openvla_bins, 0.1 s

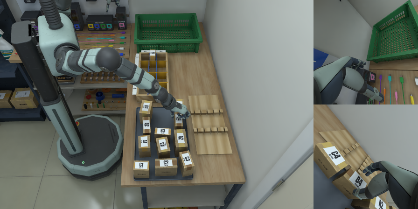R 113 60 1224, -1 64 77, 100 1 0, 49, tips 13 9 105, 20 70 106, 6 70 105, -8 34 55. L -292 -643 1606, 1 64 77, -67 57 -47, 81, tips 13 10 103, 18 -89 104, 3 -89 105, -11 -90 102. Base. Camera 1098, 0 -64 -77

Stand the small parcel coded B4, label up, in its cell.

128 132 132 128 128 128 156 128 128 128 128 128 128 128 128 128 128 128 128 128 128 128 128 128 128 255 128 128 128 128 128 128 128 128 128 128 128 128 128 128 128
